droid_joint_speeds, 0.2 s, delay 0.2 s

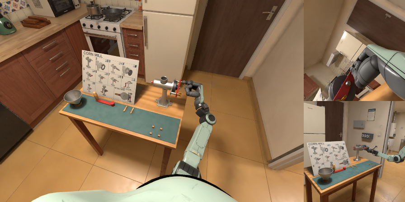R joints 0 24 67 109 -50 -15, 751 207 174, 7 98 18, 97 -10 21, 0, tips 27 53 97, 24 55 148, 8 53 89, -14 49 80. Torso joints 585. Base. Head 31 49. Camera 96 40 739, 56 34 -75, 52 -85 0

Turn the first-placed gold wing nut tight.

[0.00, 0.03, 0.06, -0.29, 0.06, 0.38, 1.00, 0.000, 0.000, 0.000, 0.000, 0.006, 0.005, 0.000, 0.000, 0.000, 0.000, 0.000, 0.000, 0.000, 0.000, 0.000, 0.00, 0.00, 0.00]
